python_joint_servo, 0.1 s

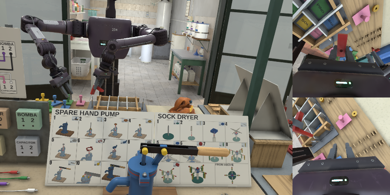R joints 102 64 -122 106 -48 21 -104, 453 -215 169, 0 49 -87, 84 -47 -26, 27. L joints 94 20 -105 114 -58 -3 54, 363 -59 190, -1 -32 -95, 79 -58 19, 26. Torso joints 832. Base. Camera 1819 78 664, -93 12 -34, 9 99 8
right.servo_j([1.775, 1.124, -2.133, 1.852, -0.836, 0.360, -1.808])
right.gripper.move(0.027)
left.servo_j([1.640, 0.357, -1.826, 1.987, -1.004, -0.045, 0.945])
left.gripper.move(0.026)
torso.move(0.832)
base.move(0.000, 0.000, 0.000)

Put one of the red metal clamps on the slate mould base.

right.servo_j([1.763, 1.071, -2.147, 1.684, -0.923, 0.363, -1.711])
left.servo_j([1.624, 0.131, -1.781, 1.860, -1.212, -0.030, 1.419])
left.gripper.move(0.000)
base.move(0.000, 0.000, -0.001)
